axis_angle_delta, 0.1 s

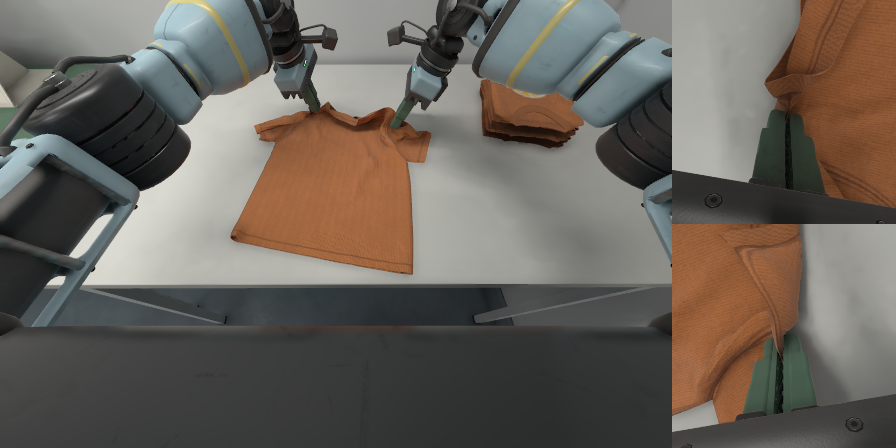R 679 -140 837, 2 30 -95, 97 -22 -5, 2. L 745 53 836, 20 -29 -94, -93 26 -27, 2. Base. Head 0 60. Camera 216 0 1171, 50 0 -87, 0 -100 0

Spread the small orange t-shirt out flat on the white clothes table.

right position: 0.4 -0.2 -0.8; rotation: -0.78 -0.20 -0.59 2.5; gripper: 0.0
left position: 0.4 0.0 -1.1; rotation: -1.00 0.00 0.00 1.5; gripper: 0.0
base: 0.0 0.0 0.0
